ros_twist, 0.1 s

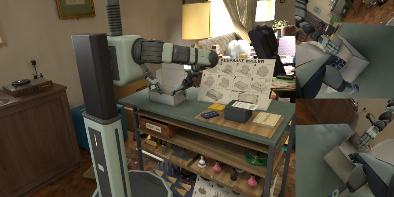R 467 -67 744, 0 0 -100, -2 100 0, 81, tips 12 -23 96, 18 102 96, 3 102 97, -10 102 94. L 463 148 768, 13 1 -99, -5 100 1, 64, tips 12 -1 105, 17 -78 105, 3 -78 105, -11 -78 102. Base. Camera -669 -870 1283, 67 65 -35, 67 -74 -9

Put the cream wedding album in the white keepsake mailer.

right_twist: {linear: {x: 0.001, y: 0.002, z: 0.042}, angular: {x: 0.00, y: -0.07, z: -0.04}}
right_gripper: {position: 0.081}
right_thumb: {thumb_x: 0.000, thumb_y: 0.000, thumb_z: 0.000}
right_index: {index_x: 0.000, index_y: 0.000, index_z: 0.000}
right_middle: {middle_x: 0.000, middle_y: 0.000, middle_z: 0.000}
right_ring: {ring_x: 0.000, ring_y: 0.000, ring_z: 0.000}
left_twist: {linear: {x: 0.005, y: 0.001, z: 0.056}, angular: {x: 0.00, y: 0.00, z: 0.00}}
left_gripper: {position: 0.064}
left_thumb: {thumb_x: 0.000, thumb_y: 0.000, thumb_z: 0.000}
left_index: {index_x: 0.000, index_y: 0.000, index_z: 0.000}
left_middle: {middle_x: 0.000, middle_y: 0.000, middle_z: 0.000}
left_ring: {ring_x: 0.000, ring_y: 0.000, ring_z: 0.000}
cmd_vel: {linear: {x: 0.000, y: 0.000}, angular: {z: 0.00}}
